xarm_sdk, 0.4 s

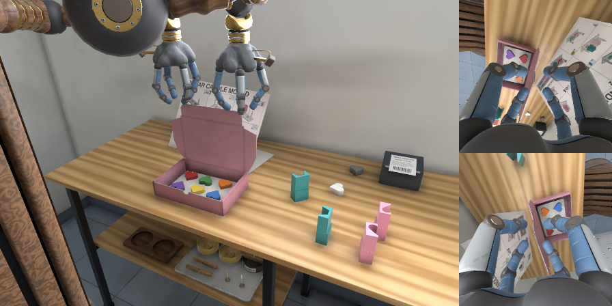R 580 -155 1096, 0 1 -100, -50 87 1, 54, tips 0 -37 179, 37 0 179, 0 37 179, -37 0 179. L 582 76 1093, 1 0 -100, 45 89 0, 53, tips 0 36 179, 36 0 179, 0 -36 178, -37 0 179. Base. Camera -243 -589 1425, 76 44 -47, 48 -87 -4
right.set_servo_cartesian([579.6, -155.3, 1096.2, 179.6, 0.2, -150.2])
right.set_gripper_position(236)
right.move_thumb(0.0, -36.9, 178.7)
right.move_index(36.8, -0.3, 179.1)
right.move_middle(0.0, 36.9, 178.9)
right.move_ring(-36.5, -0.2, 178.7)
left.set_servo_cartesian([581.9, 76.2, 1092.7, 179.9, 0.4, 153.0])
left.set_gripper_position(231)
left.move_thumb(0.0, 36.3, 178.8)
left.move_index(36.2, 0.0, 178.5)
left.move_middle(-0.1, -36.4, 178.5)
left.move_ring(-36.9, 0.3, 178.6)
base.move(0.0, 0.0, 0.0)

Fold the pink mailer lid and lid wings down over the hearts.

right.set_servo_cartesian([587.0, -160.7, 1093.7, 180.0, 0.3, -150.2])
right.set_gripper_position(235)
right.move_thumb(0.0, -36.2, 178.7)
right.move_middle(0.0, 37.0, 178.8)
right.move_ring(-36.7, -0.2, 178.7)
left.set_servo_cartesian([581.6, 76.5, 1092.8, 179.9, 0.5, 153.0])
left.set_gripper_position(233)
left.move_thumb(0.0, 36.1, 178.6)
left.move_index(35.8, -0.1, 178.5)
left.move_middle(-0.1, -36.1, 179.1)
left.move_ring(-36.5, 0.3, 178.5)
base.move(-0.1, 0.1, 0.0)
